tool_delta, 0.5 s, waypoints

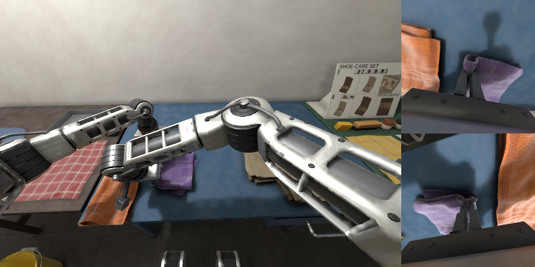R -165 457 224, 10 96 26, -99 11 -3, 7. L -171 459 334, 12 98 -17, 99 -11 5, 8. Base. Head 0 45. Camera 1288, 0 71 71, 100 0 0

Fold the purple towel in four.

R503510507498500501497 L503490507503500500497 E500500
